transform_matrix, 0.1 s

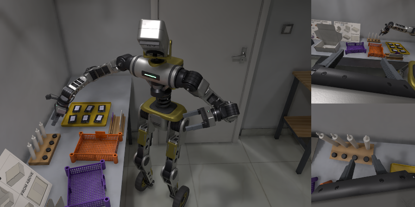R 460 -469 147, 46 -33 -82, -59 -81 -1, 50. L 275 310 345, 56 -79 -27, -83 -54 -14, 110. Base. Camera 1125 688 1070, -70 -45 -56, -54 84 -1
right matrix: 0.660 -0.591 0.465 0.460 -0.491 -0.807 -0.328 -0.469 0.569 -0.012 -0.822 0.147; gripper: 0.050
left matrix: 0.031 -0.831 0.556 0.275 -0.302 -0.538 -0.787 0.310 0.953 -0.143 -0.267 0.345; gripper: 0.110
base: 0.000 0.000 0.000

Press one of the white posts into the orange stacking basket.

right matrix: 0.680 -0.495 0.541 0.470 -0.392 -0.869 -0.302 -0.498 0.619 -0.007 -0.785 0.146
